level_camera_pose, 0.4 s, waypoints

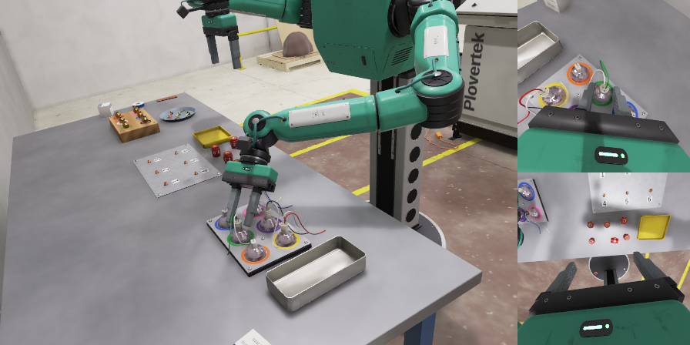R -121 228 1103, 0 100 0, -56 0 83, 110. L -103 480 705, -33 70 -63, -89 0 46, 34. Camera 537, -6 47 88, 99 13 0
R470557526500600500444500583110 L474620426467570437411500546034

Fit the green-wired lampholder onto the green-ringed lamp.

L476607429467571437411500546050
